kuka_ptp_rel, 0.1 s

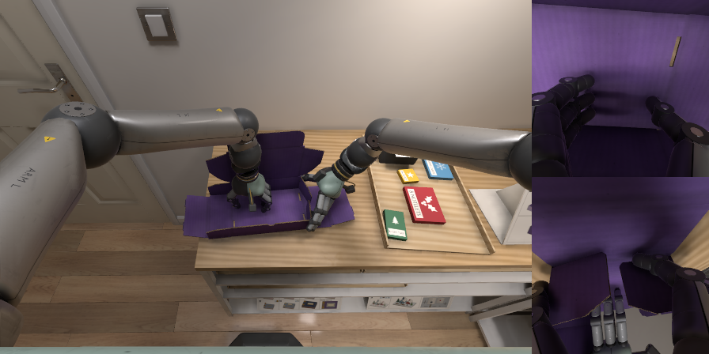R joints 78 35 -110 75 -45 30 -54, 536 -117 831, -17 57 -80, -98 -19 7, 126, tips 0 -92 134, 23 23 145, 0 85 139, -23 93 134. L joints 80 12 -107 74 -69 -4 69, 543 46 821, 0 -1 -100, -9 100 -1, 61, tips 0 40 145, 23 -38 147, 0 -39 147, -23 -38 147. Torso joints 788. Base. Head 0 53. Camera 124 -1 1507, 61 0 -80, 0 -100 0

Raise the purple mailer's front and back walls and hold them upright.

R: PTP_REL {A1 -0.01, A2 -0.16, A3 -0.01, A4 -0.22, A5 -0.01, A6 0.09, A7 -0.02}
L: GRIP(45.8)
